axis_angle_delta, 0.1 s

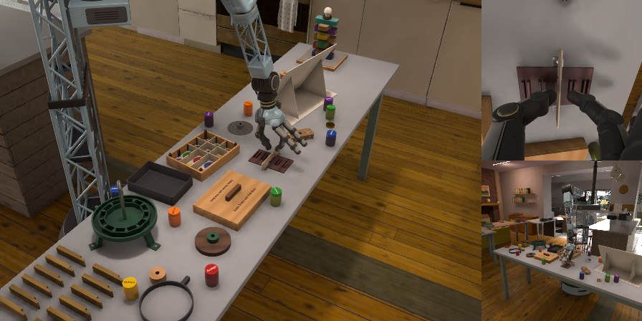R 671 -310 70, 12 -12 -99, 73 -66 17, 16, tips 0 -20 176, 30 125 157, 0 19 178, -30 124 157. Base. Camera 184 -1881 1194, 18 79 -59, 98 -21 1

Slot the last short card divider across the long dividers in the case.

position: 0.3 -0.3 -1.5; rotation: 0.06 -0.99 -0.10 0.1; gripper: 1.6; thumb: 0.0 0.0 0.0; index: 0.0 0.0 0.0; ring: 0.0 0.0 0.0
base: 0.0 0.0 0.0
